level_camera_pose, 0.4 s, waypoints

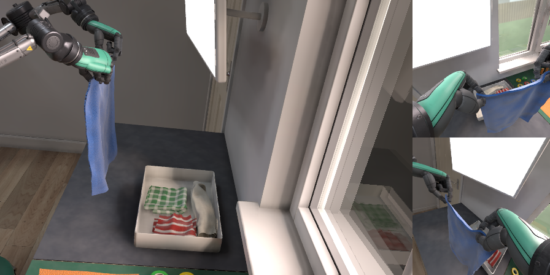R -238 367 1000, -3 89 46, 84 -23 49, 0, tips 15 40 123, 19 55 124, 7 45 63, -10 43 56, -22 42 51. L -242 367 1183, 20 85 -49, -98 20 -5, 0, tips 11 -39 123, 17 -52 124, 7 -45 63, -10 -43 56, -22 -42 51. Base. Camera 808, 6 44 90, 99 -13 0
R441592500497589546584477549000t500500500i500500500m500500500r500500500l500500500 L439592546520585451402520495000t500500500i500500500m500500500r500500500l500500500 B500500500

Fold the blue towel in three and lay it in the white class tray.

R440592500497589545584478550000t502518492i501485493 Lt506480492i504518491l501501501 B516496500
